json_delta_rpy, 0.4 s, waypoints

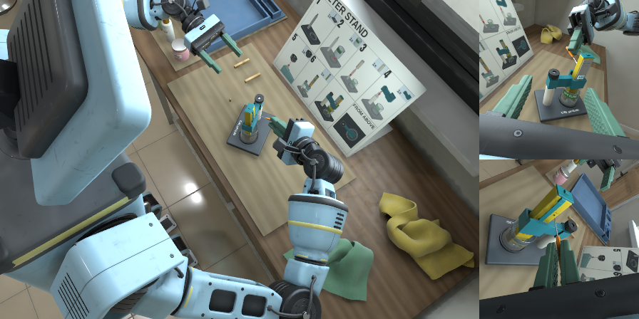R 489 -113 166, 11 89 -44, 52 32 79, 6. L 496 106 202, 13 -96 -27, -99 -13 0, 70. Base. Camera 148 -382 965, 23 28 -93, 79 -61 1

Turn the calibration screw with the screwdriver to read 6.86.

{"right": {"position": {"x": 0.6, "y": 0.8, "z": -0.2}, "rotation": {"roll": -0.1, "pitch": -0.6, "yaw": 0.0}, "grip": 0.00}, "left": {"position": {"x": -1.0, "y": 0.0, "z": 0.1}}, "base": {"forward": -0.7, "left": -0.2, "turn_left": 0.0}}
